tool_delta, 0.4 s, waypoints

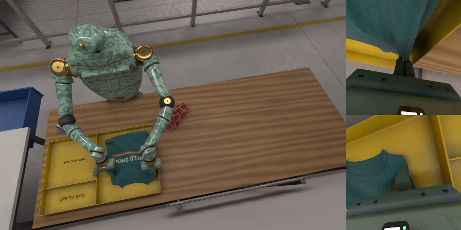R -406 1112 111, 19 86 -48, -98 11 -18, 0. L -142 1098 100, 9 81 -58, 98 2 18, 4. Base. Camera 1137, -2 91 42, 100 3 0

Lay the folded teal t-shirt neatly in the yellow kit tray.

R499501502500500500503 L501497502500500500499 B500500500
